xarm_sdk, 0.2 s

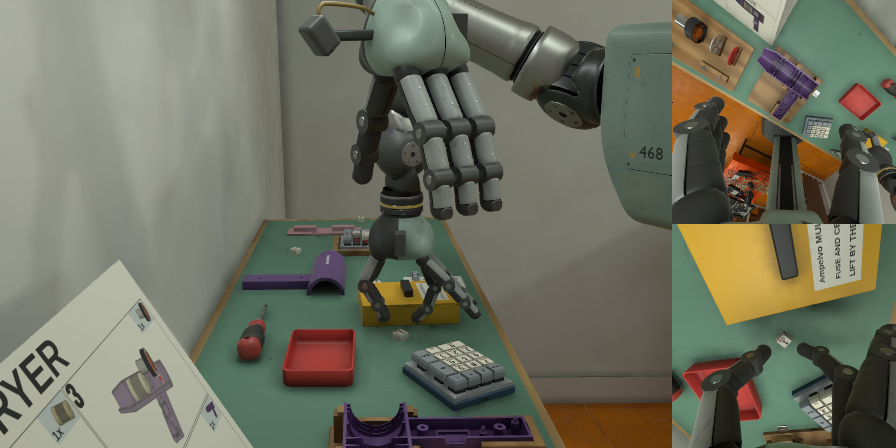R 411 -238 42, 0 -1 -100, -81 58 -1, 29, tips 0 -24 145, 23 101 131, 0 23 147, -23 103 129. L 607 65 303, 0 0 -100, 0 -100 0, 126, tips 0 76 145, 23 -74 147, 0 -74 147, -23 -74 147. Base. Camera 921 520 407, -46 -85 -25, -88 48 -2
right.set_servo_cartesian([411.4, -237.5, 41.9, -179.6, -0.1, -125.5])
right.set_gripper_position(198)
right.move_thumb(0.0, -24.2, 144.9)
right.move_index(23.0, 100.7, 130.9)
right.move_middle(0.0, 22.8, 146.6)
right.move_ring(-23.0, 102.9, 128.8)
left.set_servo_cartesian([606.9, 65.4, 303.3, -179.9, 0.1, 0.0])
left.set_gripper_position(850)
left.move_thumb(0.0, 75.7, 144.9)
left.move_index(23.0, -74.0, 146.6)
left.move_middle(0.0, -74.0, 146.6)
left.move_ring(-23.0, -74.0, 146.6)
base.move(0.0, 0.0, 0.0)

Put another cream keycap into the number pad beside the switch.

right.set_servo_cartesian([411.3, -238.1, 37.9, -179.5, 0.1, -125.4])
right.set_gripper_position(201)
right.move_thumb(0.0, -23.6, 145.2)
right.move_index(23.0, 103.9, 127.8)
right.move_middle(0.0, 23.4, 146.6)
right.move_ring(-23.0, 102.8, 128.9)
left.set_servo_cartesian([606.9, 65.5, 303.3, -179.9, 0.1, 0.0])
base.move(0.0, 0.1, 0.0)
